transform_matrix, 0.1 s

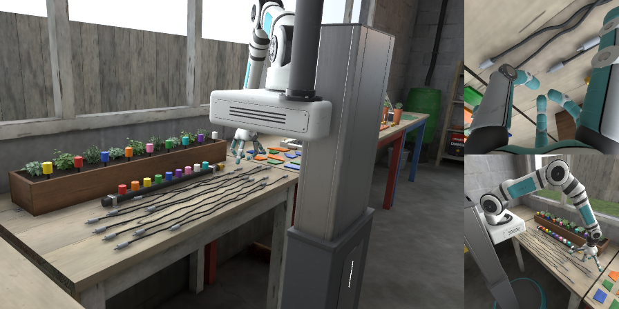R 479 -391 46, 0 0 -100, 100 6 0, 21, tips 0 -19 133, 113 -37 129, 11 15 133, -11 15 133, -113 -37 129. Base. Camera -385 826 455, 59 -77 -25, -78 -62 5
matrix: -0.065 0.998 0.001 0.479 0.998 0.065 0.002 -0.391 0.002 0.001 -1.000 0.046; gripper: 0.021; thumb: 0.000 -0.019 0.133; index: 0.113 -0.037 0.129; middle: 0.011 0.015 0.133; ring: -0.011 0.015 0.133; little: -0.113 -0.037 0.129
base: 0.000 0.000 0.000

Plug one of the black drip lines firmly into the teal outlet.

matrix: -0.038 0.999 0.000 0.478 0.999 0.038 0.003 -0.380 0.003 0.000 -1.000 0.029
